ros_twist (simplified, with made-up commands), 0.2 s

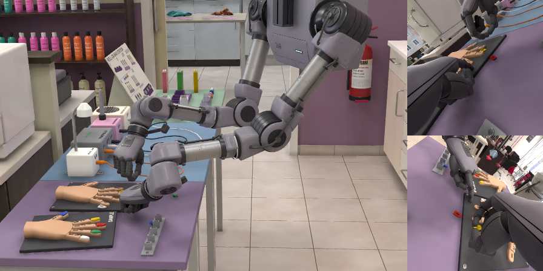R 547 -132 45, 1 2 -100, 75 66 2, 0, tips 16 38 109, 22 55 109, 5 43 74, -11 40 66, -27 37 59. L 582 24 -6, 4 -25 -97, -45 86 -24, 0, tips 27 -83 88, 27 -119 117, 5 -41 64, -11 -37 59, -27 -37 55. Base. Camera 1002 1588 739, -36 -89 -30, -92 38 -2

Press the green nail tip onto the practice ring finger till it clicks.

right_twist: {linear: {x: 0.000, y: 0.000, z: 0.000}, angular: {x: 0.00, y: 0.00, z: 0.00}}
right_gripper: {position: 0.000}
right_thumb: {thumb_x: 0.000, thumb_y: 0.000, thumb_z: 0.000}
right_index: {index_x: 0.000, index_y: 0.000, index_z: 0.000}
right_middle: {middle_x: 0.000, middle_y: 0.000, middle_z: 0.000}
right_ring: {ring_x: 0.000, ring_y: 0.000, ring_z: 0.000}
right_little: {little_x: 0.000, little_y: 0.000, little_z: 0.000}
left_twist: {linear: {x: -0.004, y: 0.001, z: -0.006}, angular: {x: 0.00, y: 0.00, z: 0.00}}
left_gripper: {position: 0.000}
left_thumb: {thumb_x: 0.000, thumb_y: 0.000, thumb_z: 0.000}
left_index: {index_x: 0.000, index_y: 0.000, index_z: 0.000}
left_middle: {middle_x: 0.000, middle_y: 0.000, middle_z: 0.000}
left_ring: {ring_x: 0.000, ring_y: 0.000, ring_z: 0.000}
left_little: {little_x: 0.000, little_y: 0.000, little_z: 0.000}
cmd_vel: {linear: {x: 0.000, y: 0.000}, angular: {z: 0.00}}
